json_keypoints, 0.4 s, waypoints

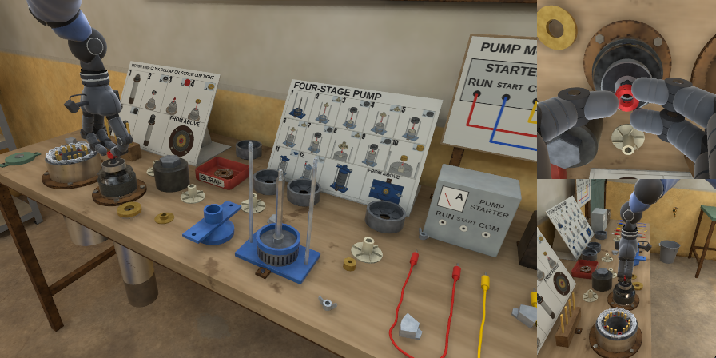R 677 177 120, 0 -1 -100, -25 97 0, 10, tips 0 -19 159, 15 14 160, -15 14 161. Camera 407 -684 486, 62 63 -48, 72 -69 2
{"arm": {"points": [677.7, 177.2, 240.0, 681.0, 161.9, 120.0, 673.4, 191.1, 119.9], "thumb": [0.0, -18.7, 159.2], "index": [15.2, 13.6, 160.4], "middle": [-15.2, 14.3, 160.8]}}

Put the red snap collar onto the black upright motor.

{"arm": {"points": [677.7, 178.4, 231.4, 679.8, 168.0, 111.4, 674.7, 187.4, 111.4], "thumb": [0.0, -0.9, 147.9], "index": [15.2, -1.3, 151.5], "middle": [-15.2, -1.5, 151.8]}}
